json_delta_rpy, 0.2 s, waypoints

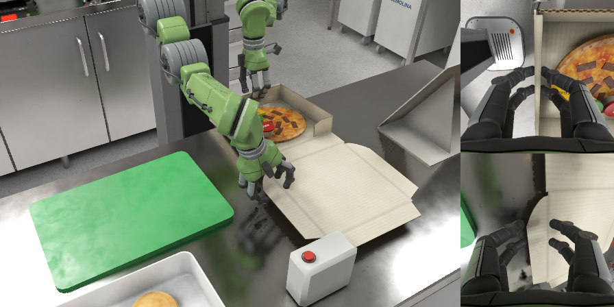R 653 -164 50, -4 39 -92, 4 92 38, 40, tips 18 -28 147, 18 28 147, -18 28 146, -18 -28 147. L 285 25 37, 11 0 -99, 99 -4 11, 3, tips 19 10 145, 18 -9 146, -18 -8 146, -18 11 146. Base. Camera 1278 -630 780, -67 39 -63, 50 87 0

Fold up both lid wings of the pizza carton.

{"right": {"position": {"x": 0.3, "y": 0.7, "z": -17.7}, "rotation": {"roll": 0.1, "pitch": 0.0, "yaw": 0.1}, "grip": 0.31, "index": {"index_x": 0.0, "index_y": 0.3, "index_z": -0.8}, "middle": {"middle_x": 0.0, "middle_y": 0.4, "middle_z": 0.5}, "ring": {"ring_x": 0.0, "ring_y": -0.3, "ring_z": 0.3}}, "left": {"position": {"x": -0.5, "y": 0.0, "z": -8.0}, "rotation": {"roll": -0.2, "pitch": -0.8, "yaw": -0.3}, "grip": 0.00, "thumb": {"thumb_x": -0.1, "thumb_y": -24.3, "thumb_z": -14.3}, "index": {"index_x": 0.0, "index_y": 37.2, "index_z": -24.0}, "middle": {"middle_x": 0.0, "middle_y": 34.8, "middle_z": -24.5}, "ring": {"ring_x": 0.0, "ring_y": -38.2, "ring_z": -25.3}}, "base": {"forward": 0.1, "left": -0.1, "turn_left": 0.0}}
